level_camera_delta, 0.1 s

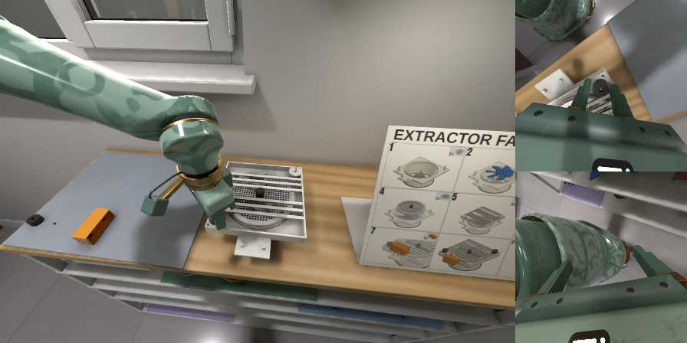R 222 686 -95, -49 84 26, 80 31 51, 110. L -90 346 222, 0 100 2, -63 -2 78, 36. Base. Head 7 44. Camera 1247, 0 70 72, 100 0 0

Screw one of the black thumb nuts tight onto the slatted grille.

R500500500 L500499499500451499500 B500500500 E500500
